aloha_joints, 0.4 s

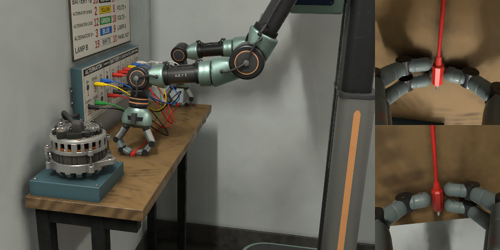R joints 21 5 62 -3 -78 -1, 538 -318 0, 7 -14 -99, 100 0 7, 15, tips 0 -16 129, 12 15 130, -12 15 130. L joints 20 0 63 -9 -79 2, 538 274 0, 7 15 -99, -100 0 -7, 14, tips 0 16 129, 12 -15 130, -12 -15 131. Torso joints 819. Base. Camera 113 1509 501, 20 -93 -30, -98 -21 1
[0.358, 0.002, 1.097, -0.152, -1.383, 0.028, 0.11, 0.000, 0.016, 0.129, 0.012, -0.015, 0.130, -0.012, -0.015, 0.131, 0.361, 0.094, 1.086, -0.056, -1.370, -0.014, 0.12, 0.000, -0.016, 0.129, 0.012, 0.015, 0.130, -0.012, 0.015, 0.130, 0.819, 0.000, 0.000, 0.000]

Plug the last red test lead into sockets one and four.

[0.357, 0.002, 1.091, -0.152, -1.376, 0.030, 0.06, 0.000, 0.013, 0.128, 0.012, -0.012, 0.130, -0.012, -0.010, 0.130, 0.361, 0.094, 1.083, -0.057, -1.368, -0.013, 0.08, 0.000, -0.016, 0.129, 0.012, 0.012, 0.131, -0.012, 0.010, 0.130, 0.818, 0.000, 0.000, 0.000]
